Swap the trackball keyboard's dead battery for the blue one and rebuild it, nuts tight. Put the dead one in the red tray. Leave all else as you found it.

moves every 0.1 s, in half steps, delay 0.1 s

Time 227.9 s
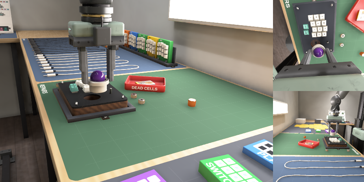C519 R480542382500600500589500545049e434416341

R488516507
R499512503
hold
hold
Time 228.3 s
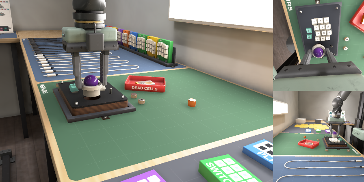C519 R478544383500600500589500545049e435417343

R500504500
R500508500
R500510500
R500510500
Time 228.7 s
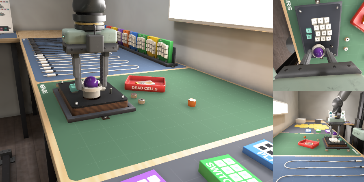C519 R478546383500600500589500545049e435418344

R500508500
R500506500
R500508500
R500508500
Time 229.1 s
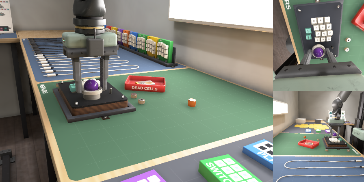C519 R478548383500600500589500545049e436419345

hold
hold
hold
R500508500
R500518500
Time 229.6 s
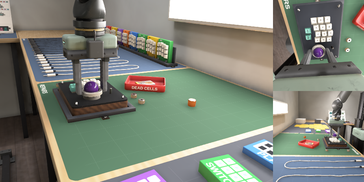C519 R478548383500600500589500545049e437419346

R500522500
R500520500
R500528500
R500534500
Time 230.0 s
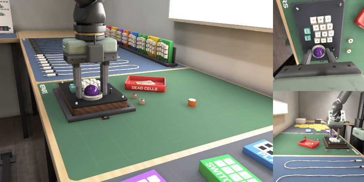C519 R478551383500600500589500545049e438420347

R500522500
R500510500
R500504500
R500500500
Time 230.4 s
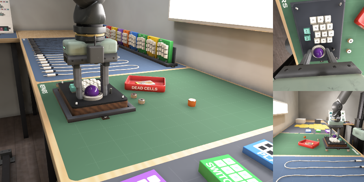C519 R478551383500600500589500545049e437420347

R500498500
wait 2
R500498500500500500510
R500498500500500500509
hold
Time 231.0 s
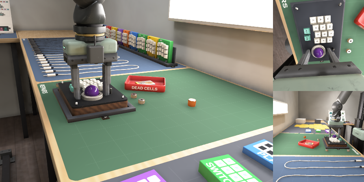C519 R478551383500600500589500545058e437420347

hold
R500492500
R500478500
R500468500
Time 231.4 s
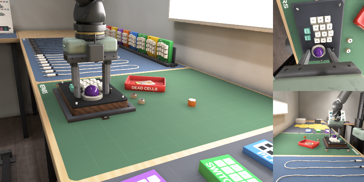C519 R479548383500600500589500545058e436419345

R499468498
R508474502
R525482504
R552490508
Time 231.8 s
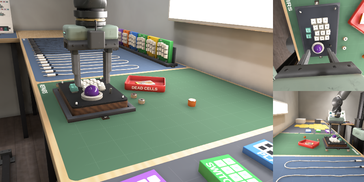C519 R481542383500600500589500545058e435417343

R581496510e545522514
R601500512e558532518
R609500515e560538521
R610500517e560542521
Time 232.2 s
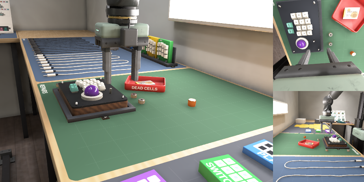C519 R502542386500600500589500545058e446424347

R610502517e562546521
R609502515e563550518
R609500515e562556516
R599504513e558558514
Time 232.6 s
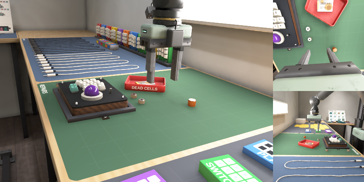C519 R526542390499600500589500545058e460435351

R582514512e552556512
R558526509e540546510
R531538503e528536509
R513534502e515522506
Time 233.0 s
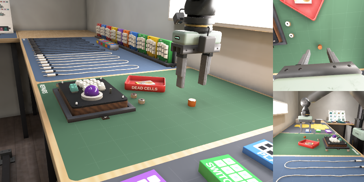C519 R540547391499600500589501545058e470446353

R503516501
hold
hold
hold
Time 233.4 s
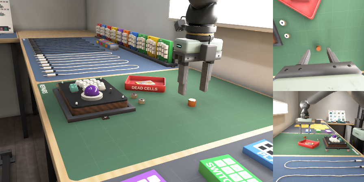C519 R540549392500600500589500545058e470447354

R502518499500502500470
R501534497
R501534497
R500524500
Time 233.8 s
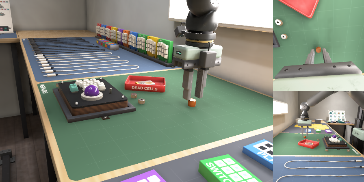C519 R540555391500600500590500544028e472450355

R500516500
R500510500
hold
R500502500
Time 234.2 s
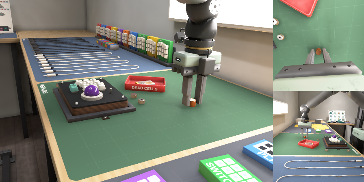C519 R540557391500600500590500544028e472451355

hold
hold
R500500500500500500472
hold
hold
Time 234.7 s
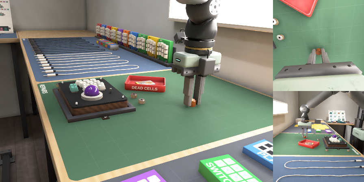C519 R540557391500600500590500544018e472451355

hold
R500498500
R500486500
R498472501
R496458500
R488448500
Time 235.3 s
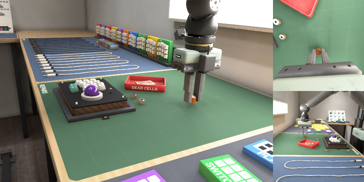C519 R540553391500600500590500544018e470448354

R467454498
R442466498
R415478499
R397486496
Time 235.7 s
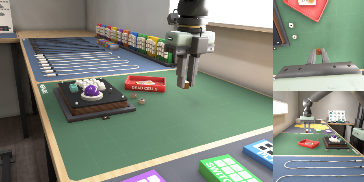C519 R530544391500600501590500544018e461437352

R390490495e437444485
R391490497e439448481
R391490497e437454482
R395490497e440460483
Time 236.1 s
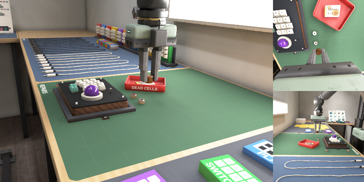C519 R506542390500600501590499544018e446425349

R416492497e453470485
R442494498e468480488
R470498499e484490493
hold
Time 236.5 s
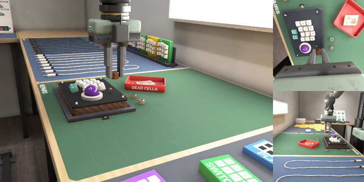C519 R489540390500600500590500544018e439420346

hold
hold
R500512504
R498526505
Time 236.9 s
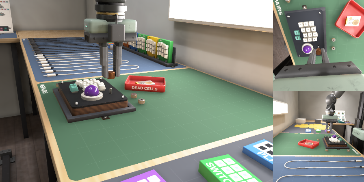C519 R489540389500600500590500544018e439420346

R497528504
R498522501
R500514500
R501512502
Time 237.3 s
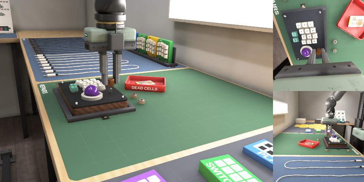C519 R489546390500600500590500544018e441423349

R500510500
R500508500
hold
hold
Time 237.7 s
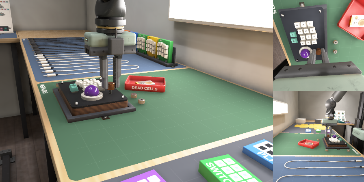C519 R489548390500600500590500544018e441423350

hold
R500514500
R500526500
R500528500
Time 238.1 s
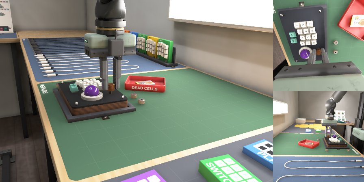C519 R489549390500600500590500544019e442424351

R500530500
R500522500
R500506500
R500500500
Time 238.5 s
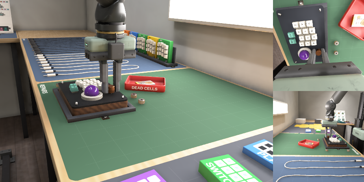C519 R489550390500600500590500544018e442424351

R500496500
R500494500
hold
hold
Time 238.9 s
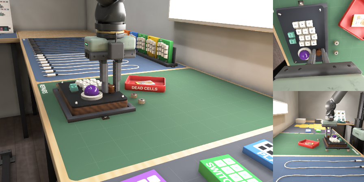C519 R489550390500600500590500544018e442424351

hold
R500500500500500500500
hold
hold
hold
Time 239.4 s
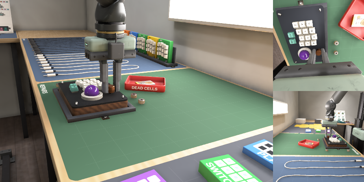C519 R489550390500600500590500544018e442424351

R500498500500500500510
R500498500500500500507
hold
hold
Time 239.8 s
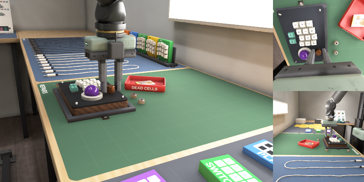C519 R489550390500600500590500544025e442424351

R500494500
R500478500
R504470503500482500500
R512478509500438500500
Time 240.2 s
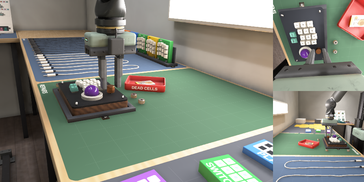C519 R489546390500600500587500549025e441422349

R520490516500404500500
R524496519498392501500
R526498522498390501500
R529500523500392500500e543516487
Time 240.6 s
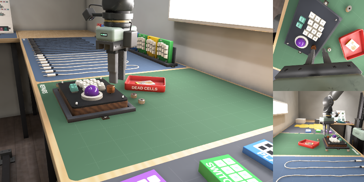C519 R494544395500600500526500597025e448424347

R528500521500392500500e546516484
R528500521500390500500
R526506522500390500500
R525514520500392500500
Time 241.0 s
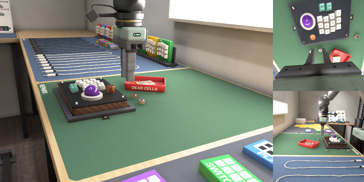C519 R500545399500600500445500583025e457429344

R519520514500392500500
R512526509500390500500
R506526506500408500500
R501516502500452500500e524514489
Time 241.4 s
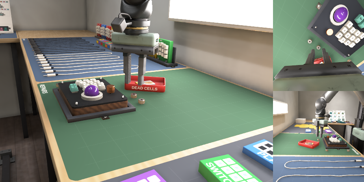C519 R503550402500600500402500519025e466434343

Re510504492
hold
hold
R499516498500470500500
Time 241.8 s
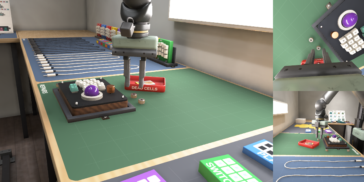C519 R503550402500600500401500514025e467435342

R499532498500442500500
R501532497501434502500
R500522500500432500500
R500512500500434500500
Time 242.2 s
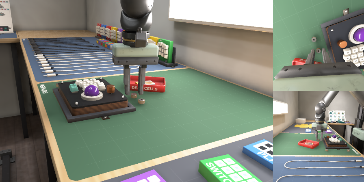C519 R503557401500600500406500466025e472439340

R498508501500440500500
R502504499500462500500
hold
hold
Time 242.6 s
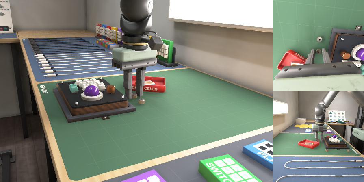C519 R503558401500600500420500440025e475440339

hold
R500500500500500500475
hold
hold
hold
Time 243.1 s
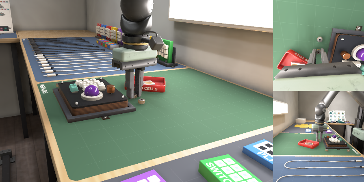C519 R503558401500600500420500440015e475440339

R500492500500482500500
R500480500500450500500
R500466500500426500500e511496466
R499452498500420500500e510492460
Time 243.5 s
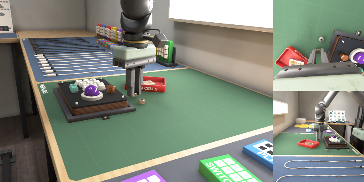C519 R503555401500600500438500421015e476440335

R496448489500420500500e505486456
R490456474500420500500
R485468453500420500500
R475484431500420500500
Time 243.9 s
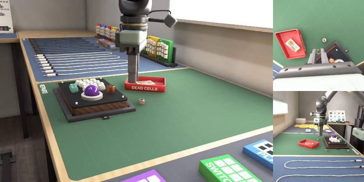C519 R502544397500600500496500400015e476436324

R473494428500420500500
R479496441498420501500e503492439
R487498464498438501500
R494500485500472500500
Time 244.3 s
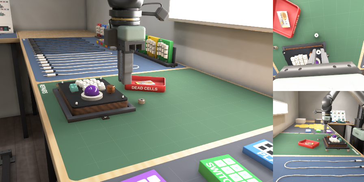C519 R497543383500600500554500416015e476433311

hold
R501500502500500500500
hold
R501508502
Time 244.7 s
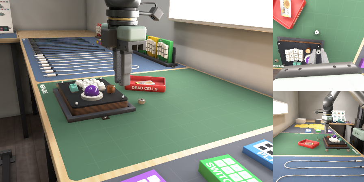C519 R496543382500600500560500420015e476433310

R503520501
R503526501
R501522502
R498516501
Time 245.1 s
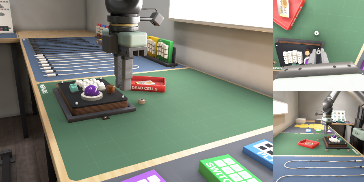C519 R497547382500600500559500420015e478435312

R500512500
R502510499
R502508499
R500506500
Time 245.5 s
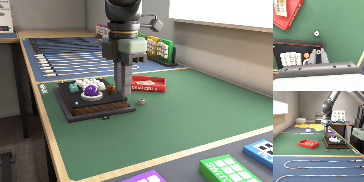C519 R497550382500600500559500420015e479436313

hold
hold
R500502500500550500500
R498504501500600500500
